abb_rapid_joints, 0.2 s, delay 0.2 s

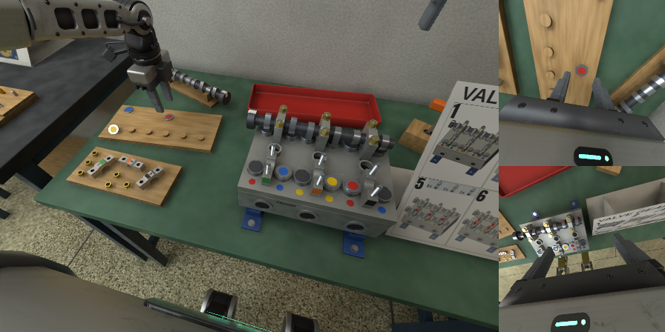R joints 128 33 -108 82 -60 99 -134, 468 -178 350, 0 0 -100, 0 -100 0, 110. L joints 96 44 -118 60 -74 71 -78, 548 376 69, 0 0 -100, 100 -1 0, 42. Torso joints 377. Base. Head 14 53. Camera 111 18 461, 58 15 -80, 25 -97 0
T_ROB_R: MoveAbsJ [128.0,33.2,-108.1,81.8,-59.7,98.5,-134.2], vmax, fine, tool0;
T_ROB_R: g_MoveTo 110.0;
T_ROB_L: MoveAbsJ [95.8,44.1,-118.2,60.5,-73.9,71.4,-77.7], vmax, fine, tool0;
T_ROB_L: g_MoveTo 42.4;
Set_torso [377.2];
Set_base [0.0,0.0,0.0];
Set_head [14.5,53.4];

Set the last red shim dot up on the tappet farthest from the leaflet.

T_ROB_R: MoveAbsJ [128.0,33.2,-108.1,81.9,-59.7,98.5,-134.2], vmax, fine, tool0;
T_ROB_L: MoveAbsJ [92.1,43.1,-118.0,58.9,-74.2,68.3,-78.0], vmax, fine, tool0;
Set_base [-0.1,0.0,0.0];
